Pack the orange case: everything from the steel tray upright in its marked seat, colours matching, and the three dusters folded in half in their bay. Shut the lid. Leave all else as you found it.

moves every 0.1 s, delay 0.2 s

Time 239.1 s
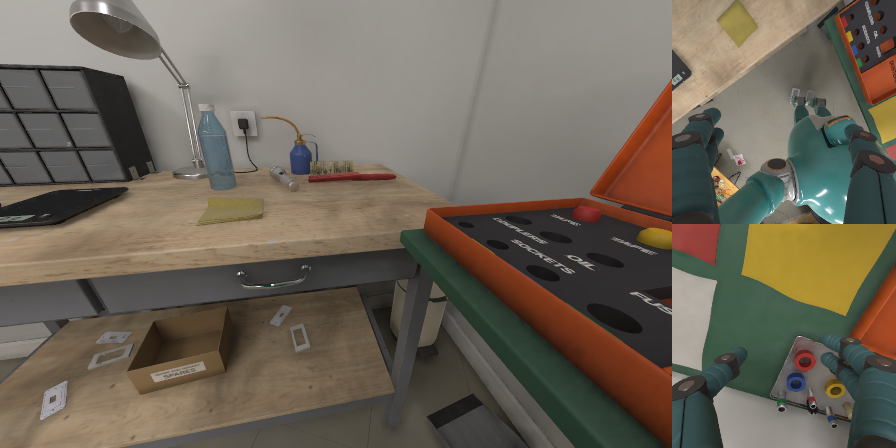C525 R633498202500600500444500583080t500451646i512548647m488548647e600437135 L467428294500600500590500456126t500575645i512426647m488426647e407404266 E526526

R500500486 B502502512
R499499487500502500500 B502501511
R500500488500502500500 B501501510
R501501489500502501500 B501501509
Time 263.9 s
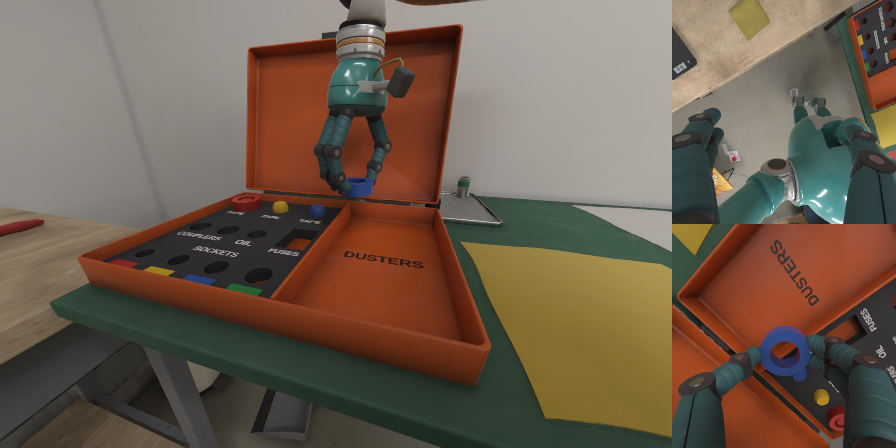C522 R504517337500600500419500441045t500469645i512530646m488532646e581454330 L426429221500600500573500568126t500575645i512426647m488426647e430405155 E457523

R477510518501507501500
R486513514
R492513509e490503502
R496509505
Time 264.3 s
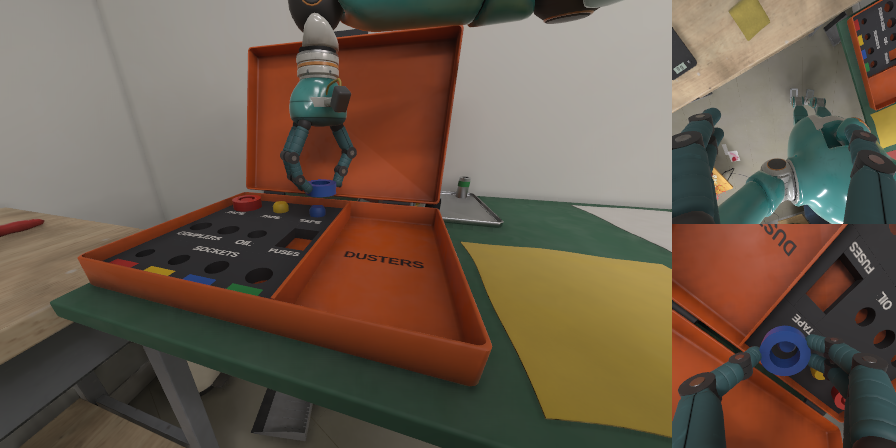C522 R492520347500600500413500451045t500469645i512530646m488532646e566459334 L426429221500600500573500568126t500575645i512426647m488426647e431405155 E457523

R498504502
hold
hold
hold
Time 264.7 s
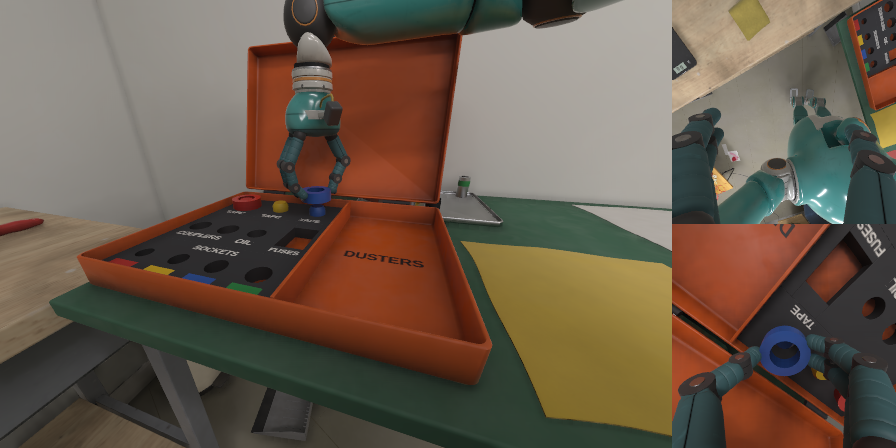C522 R490523349500600500413500451045t500469645i512530646m488532646e563460334 L426429221500600500573500568126t500575645i512426647m488426647e430405155 E457523

hold
R500501499
R500502499
R501504499
R501505498
R501505499
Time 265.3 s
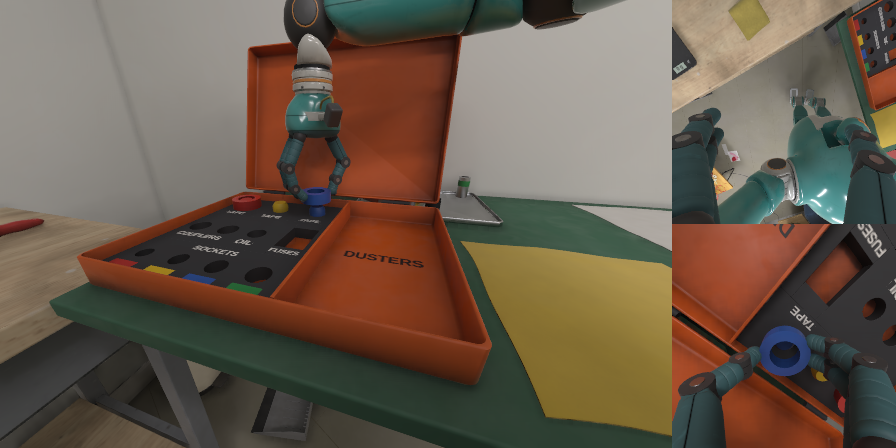C522 R490524349500600500413500451045t500469645i512530646m488532646e563460334 L426429221500600500573500568126t500575645i512426647m488426647e430405155 E457523

R501505499
R500506499
R500506500
R500506500
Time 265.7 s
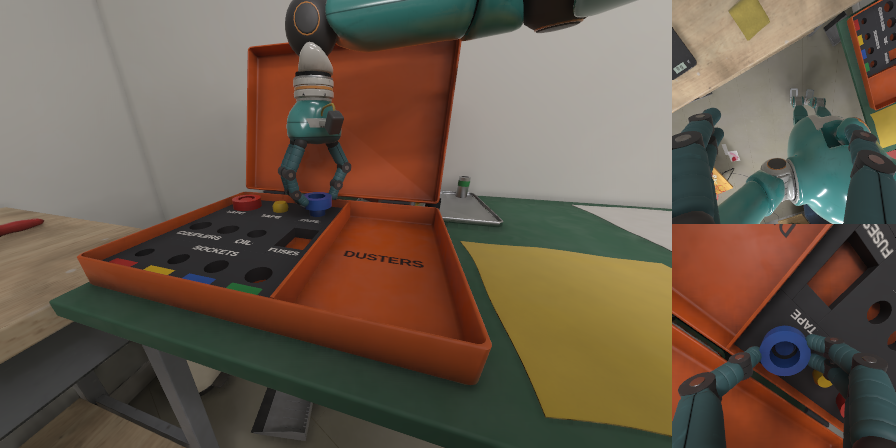C522 R490526348500600500413500451045t500469645i512530646m488532646e564461335 L426429221500600500573500568126t500575645i512426647m488426647e430405155 E457523

R500506500
R500505500
R500504500
R500503500
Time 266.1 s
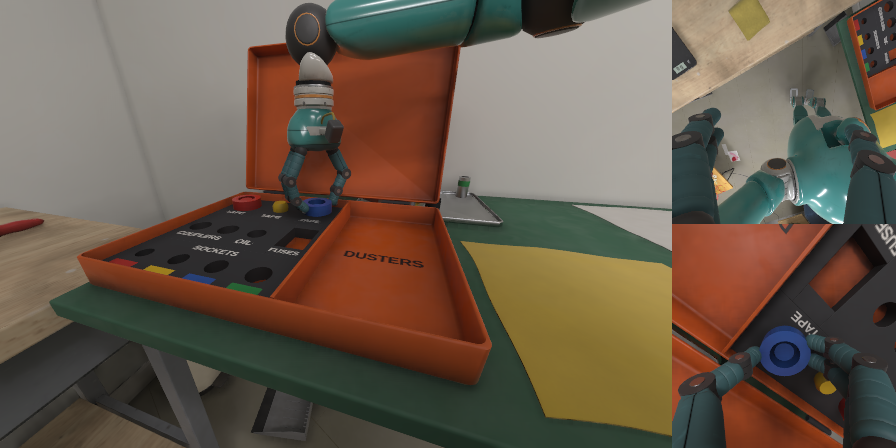C522 R490529348500600500413500451045t500469645i512530646m488532646e564462335 L426429221500600500573500568126t500575645i512426647m488426647e430405155 E457523

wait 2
Rt500513497i500491498
Rt500506499i500496499m500494499
Rt500499500i500501500m500501500
Rt500498500i500502500m500502500
